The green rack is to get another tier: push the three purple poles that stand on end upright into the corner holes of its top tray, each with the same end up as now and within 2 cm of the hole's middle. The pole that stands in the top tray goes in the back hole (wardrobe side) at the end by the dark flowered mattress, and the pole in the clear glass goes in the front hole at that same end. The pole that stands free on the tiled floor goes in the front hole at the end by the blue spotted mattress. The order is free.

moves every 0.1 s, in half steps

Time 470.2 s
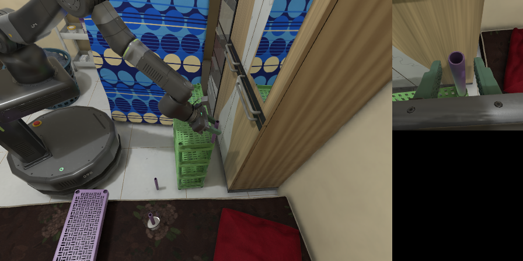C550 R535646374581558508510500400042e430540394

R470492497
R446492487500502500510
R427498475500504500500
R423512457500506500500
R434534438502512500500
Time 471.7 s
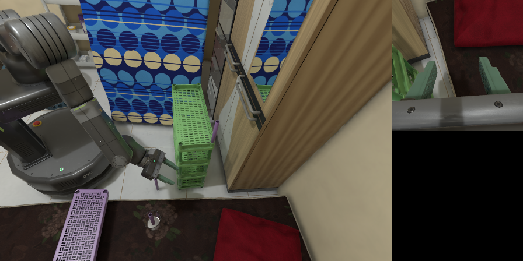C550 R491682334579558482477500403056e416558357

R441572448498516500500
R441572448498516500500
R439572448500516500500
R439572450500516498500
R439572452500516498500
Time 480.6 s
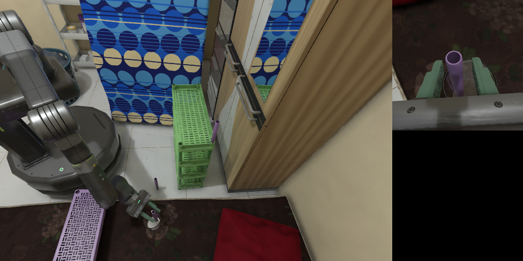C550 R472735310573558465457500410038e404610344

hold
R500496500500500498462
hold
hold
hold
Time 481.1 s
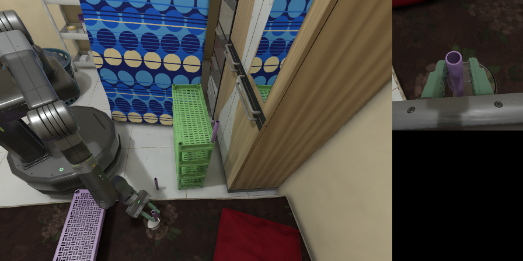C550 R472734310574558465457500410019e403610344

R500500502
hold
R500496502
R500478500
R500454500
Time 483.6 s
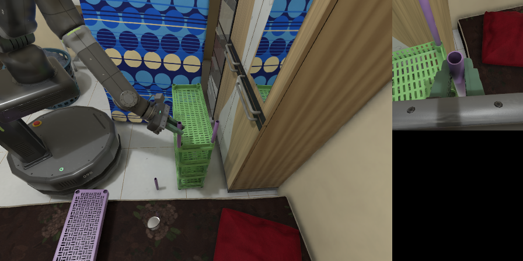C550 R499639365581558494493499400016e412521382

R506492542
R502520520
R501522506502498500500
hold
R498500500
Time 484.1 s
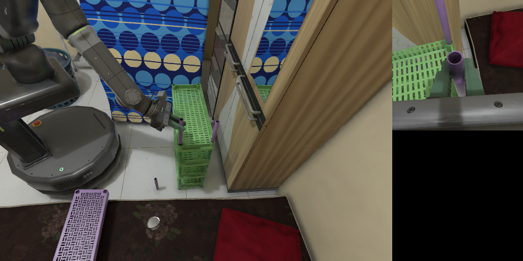C550 R500641369581558497496500400015e413521384

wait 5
R498498500
hold
hold
hold
R500502500
R502506500
R502512500
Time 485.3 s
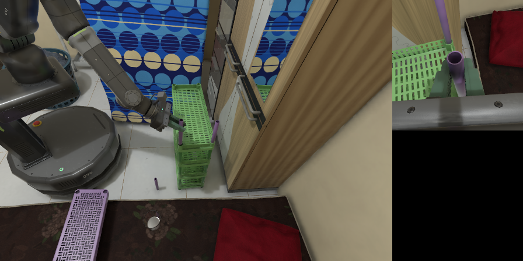C550 R500642369581558497496500400015e414522383

R500516502
R498522502
R498528500
R498536500
R496538500
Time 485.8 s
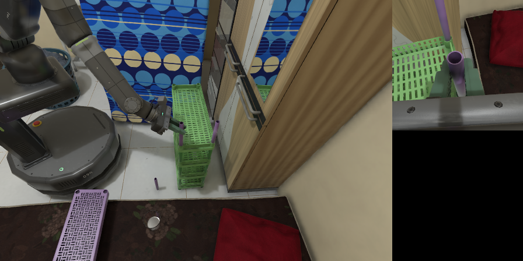C550 R500646369582557497496500400015e416526381

R498532502
hold
R498512502
R498498502
R498496502
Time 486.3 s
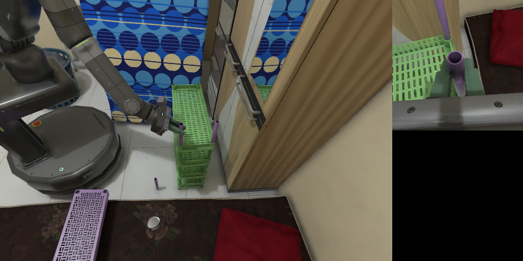C550 R500647369582558497496500400015e416526381

R498496502
hold
hold
hold
R498496500500500500527
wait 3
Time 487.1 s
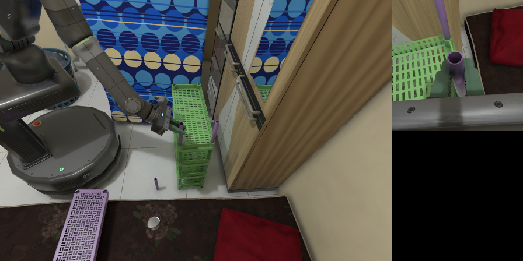C550 R500646369582558497496500400026e416526381

hold
R498500502
R496500502500500500505
R480496502
R458492500500500500508
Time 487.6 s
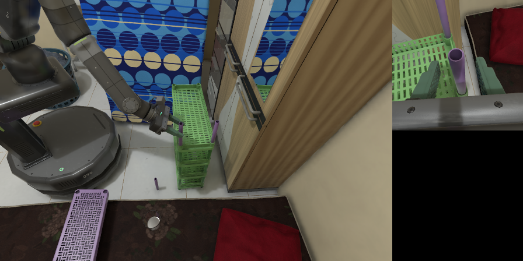C550 R497646369581558497496500400055e415525381

R434502500
R420524502500502500500
R432558499500504500500
R450586499500504502500
R462600498500504502500
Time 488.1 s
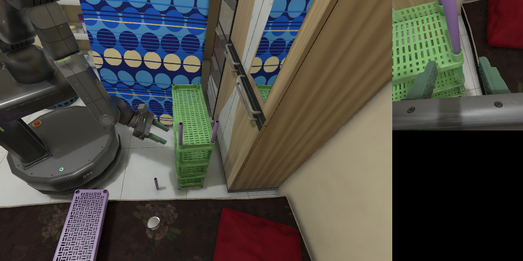C550 R481659369581559495493500400055e414530373

R464602498500506500500
R464602498500506500500
R464602500500504502500
R464602498500504502500
R464602498500506500500
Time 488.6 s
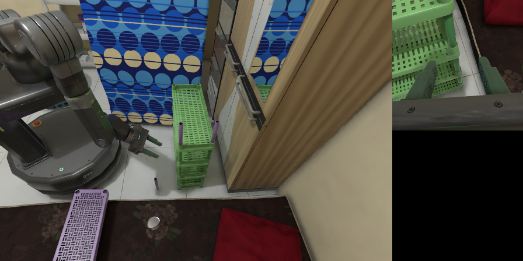C550 R471687368580559491489500401055e419557362

R464602498500506500500
R466602497498506502500
R466602497498506502500
R464602498500506500500
R466598497500506500500
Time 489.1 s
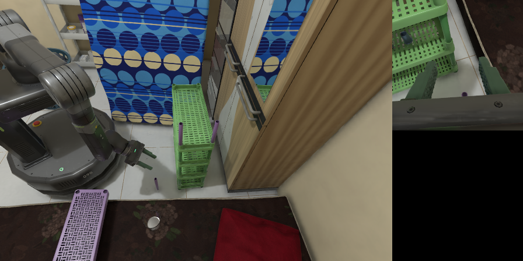C550 R462715367579560487483500401055e419586355

R468592497500504502500
R474572499500504502500
R480550500
R490526501
hold
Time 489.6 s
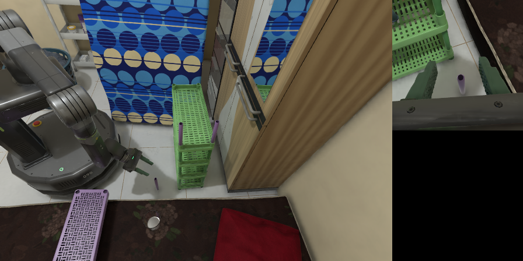C550 R457730367578561485481500402055e416603353

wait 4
R502498500
hold
hold
hold
R500504500
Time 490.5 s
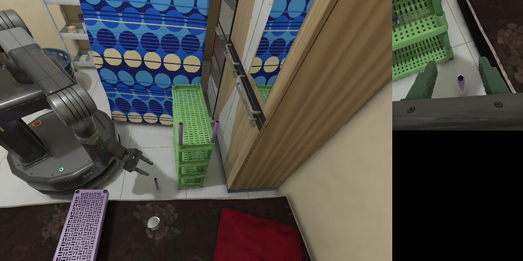C550 R457729367578561485481500402055e416603353

R500516500e500516500
R498532500e500532500
R498544502e500546502
R500546500e500548502
R500544500e500546502
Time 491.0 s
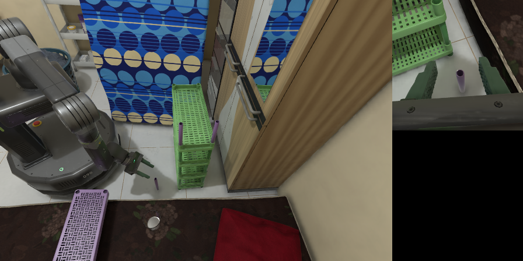C550 R457739367578561485481500402055e416612354

R500538500e500540500
R500538500e500540500
R500538500e500540500
R500530500e502532500
R500516500e502518500
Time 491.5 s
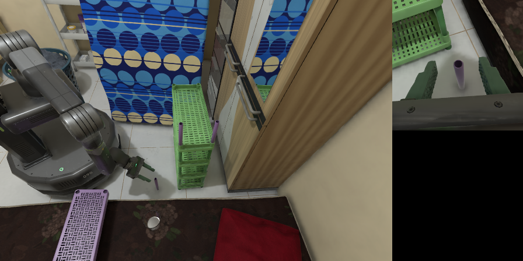C550 R457749367578561485481500402055e416622354

hold
hold
hold
hold
R506518499500500500497
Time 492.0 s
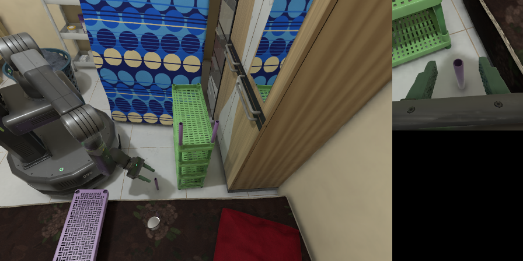C550 R457750367578561485481500402055e416623354

R514540499500500500490
R522560498
R528568497500502500482
R524562498
R520544498
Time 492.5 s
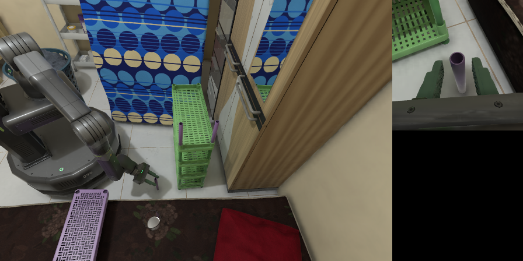C550 R463765366578561484480500402037e416636359

R510522497
hold
R500500498
R500498500500500500463
hold
R500498500
hold
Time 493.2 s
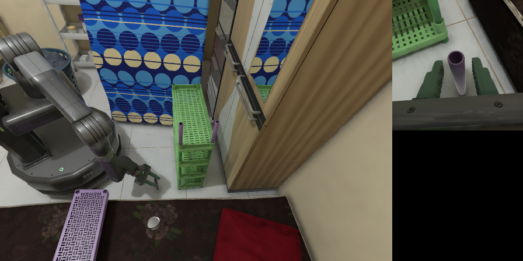C550 R464767366578561484480500402032e416639360

hold
hold
R500496500
R500480500
R500458502
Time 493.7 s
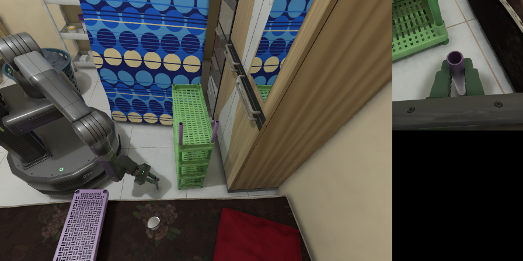C550 R464764366578561484480500402015e416638359

R499432508500498500500
R500412518500496500500
R499402532500492500500
R499402548500488498500
R498408560500486498500
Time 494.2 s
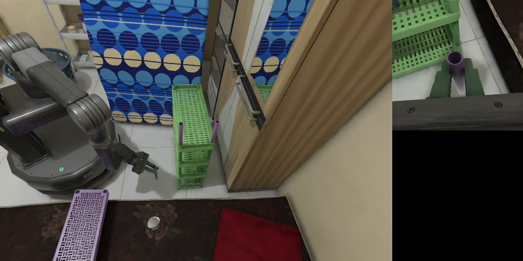C550 R464741374579561490487500401015e421616359

R497414569500484500500
R497416573500484500500
R497416575500484500500
R497418575500482498500
R497418575500482498500
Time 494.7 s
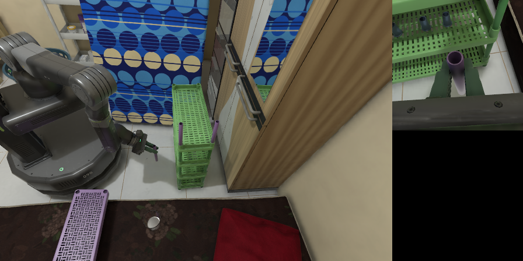C550 R463719394579561501502500400015e428595368

R497418575500482500500
R499416574500480500500
R499418574500480500500
R499418574502482500500
R501418576502482500500
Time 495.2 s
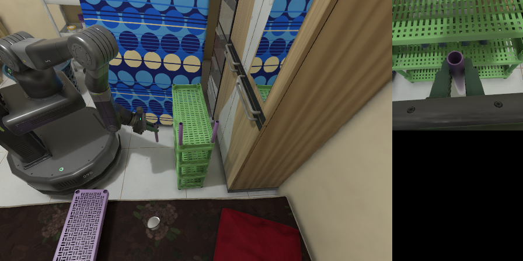C550 R464696414578561515519500402015e431572383

R503418576500480500500
R503418576500480500500
R503418576500480498500
R507418576500480498500
R507420576500482500500
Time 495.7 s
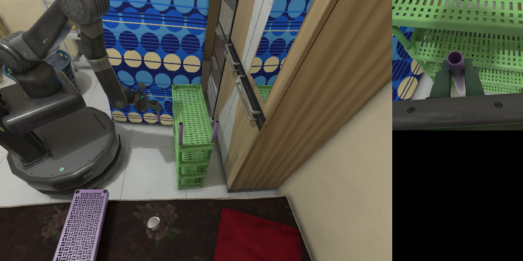C550 R466675434574561528536499407015e426549402

R509420575500482500500
R511420575502482500500
R515420575502482500500
R520422576500482500500
R524424576500482500500
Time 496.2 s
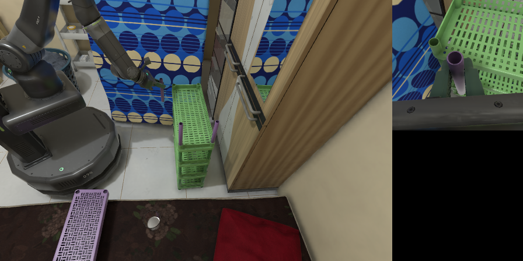C550 R470654454568561540551500414015e413528420

R529424575500484500500
R535428573500486500500
R541434572500486500500
R542452564500490500500
R539472550500492500500
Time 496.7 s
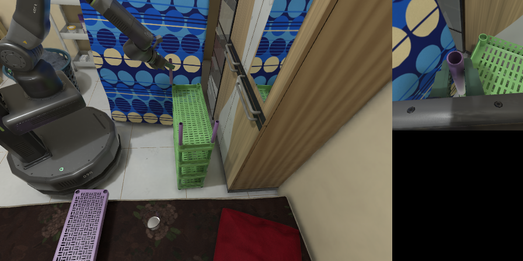C550 R481638472563561548561500421015e401518434

R525502530
R511524511
R502520502
R498506500
hold
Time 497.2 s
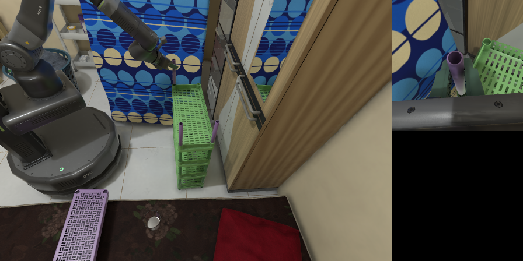C550 R484641475562561549562500421015e405521436

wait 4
R496498498
hold
hold
hold
R500500500
R500504498
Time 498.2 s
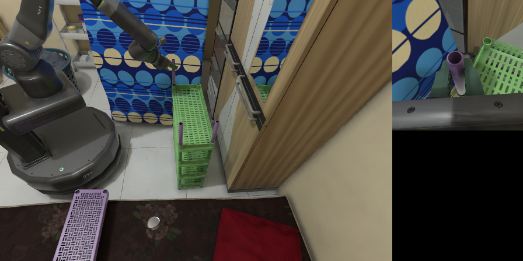C550 R483642475562561549562500421015e405522436

R500510498
R500516498
R500522500
R498528500
R496534498
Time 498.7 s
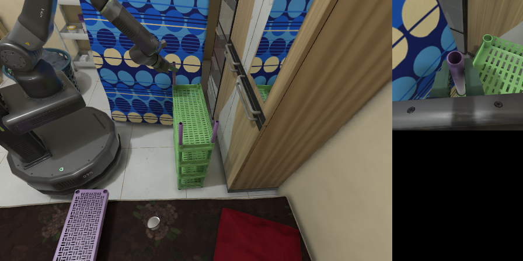C550 R484645475563560549562500421015e408524436

R498534498
R498530500
hold
R498510502
R500496502
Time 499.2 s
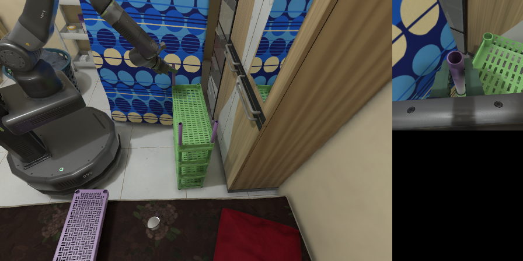C550 R483647474563560550562500421015e410526435

R500494502
hold
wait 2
R498496500500500500527
hold
hold
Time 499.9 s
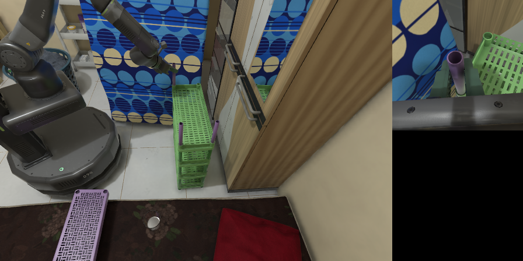C550 R484647475562561549562500421015e409525436

hold
hold
hold
R496498498500500500504
R485494487
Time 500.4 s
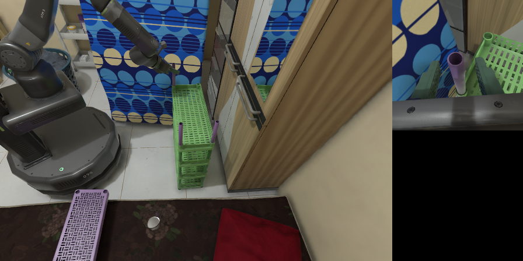C550 R483646474562561549562500421046e409525436

R469488475500500500510
R450478459
R435472448
R430460445
R435454450
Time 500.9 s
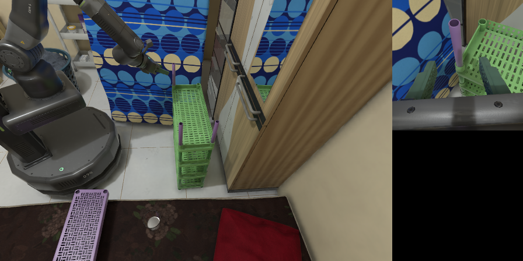C550 R468639462562561549562500421056e399517429

R450458461
R465470473
R481486486
hold
hold
R500498500
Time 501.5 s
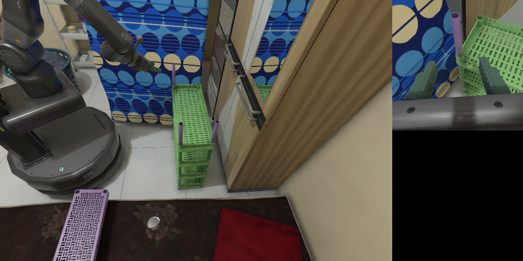C550 R462634458562561549562500421056e390511425

hold
hold
hold
hold
hold
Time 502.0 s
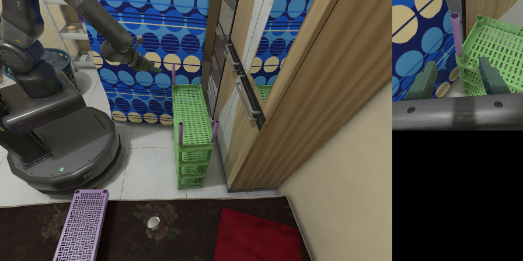C550 R462634457562561549562500421056e390510425

hold
hold
hold
hold
hold
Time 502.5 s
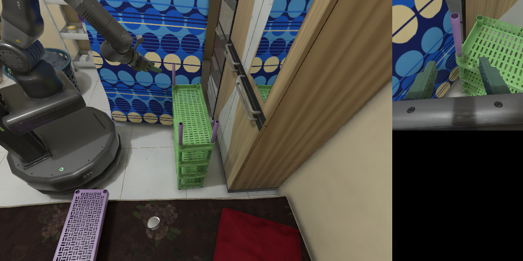C550 R462634457562561549562500421056e390510425

done
